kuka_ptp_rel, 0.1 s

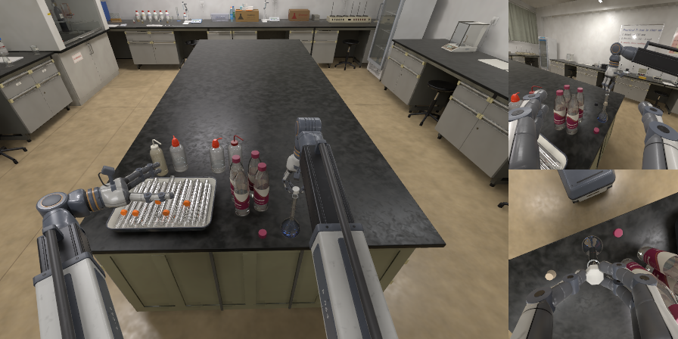R joints 0 100 206 1 -99 -72, 670 -166 256, 1 2 -100, 31 95 2, 16, tips 0 -17 145, 12 16 146, -12 17 146. L joints 36 92 80 86 -98 6, 571 251 391, 48 -88 -7, -87 -48 7, 126, tips 0 75 145, 12 -74 147, -12 -74 147. Torso joints 661. Camera 47 -1 862, 77 -2 -64, -2 -100 0

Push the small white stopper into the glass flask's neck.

R: PTP_REL {A1 0.02, A2 -0.35, A3 -1.2, A4 0.00, A5 0.35, A6 -0.03}
R: GRIP(1.7)
